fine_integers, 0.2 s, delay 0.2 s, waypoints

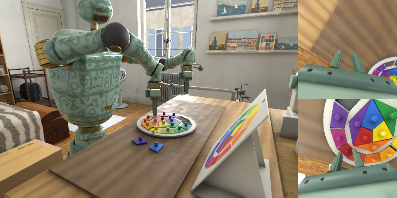R 420 41 848, 1 0 -100, 47 -88 0, 32. L 499 311 907, 0 0 -100, 40 -92 0, 32. Base. Camera 782 -724 1143, -44 86 -26, 89 46 -1
41976,4076,84804,30443,7618,78,3205,49929,31068,90681,30699,6462,-25,3207,0,0,0

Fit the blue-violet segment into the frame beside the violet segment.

42912,442,87277,29903,9508,80,3205,49921,31061,90689,30701,6465,-114,3206,-2,0,2
